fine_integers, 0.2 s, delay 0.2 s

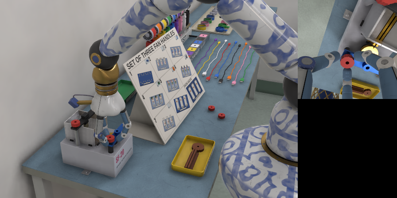R 536 76 130, 0 -1 -100, -9 -100 1, 30, tips 0 -24 147, 19 11 147, -20 11 147. Base. Camera 122 797 714, 33 -81 -49, -92 -38 0
53604,7612,13003,31254,-1450,-47,2985,0,-2375,14674,1945,1050,14681,-1996,1127,14674,0,0,0

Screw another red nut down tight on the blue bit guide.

53594,7615,13049,28410,13281,-126,2985,0,-2357,14718,1979,1170,14683,-2043,1164,14672,5,3,-1
